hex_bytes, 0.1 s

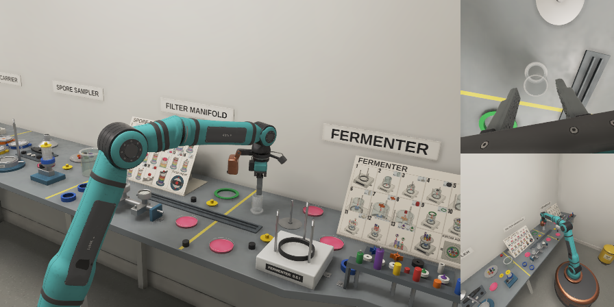R 134 637 1430, 0 100 0, -8 0 -100, 56. Base. Camera 745, 1 33 94, 100 -3 0

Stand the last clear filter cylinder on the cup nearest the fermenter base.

7F27F48598008008007E8800800800
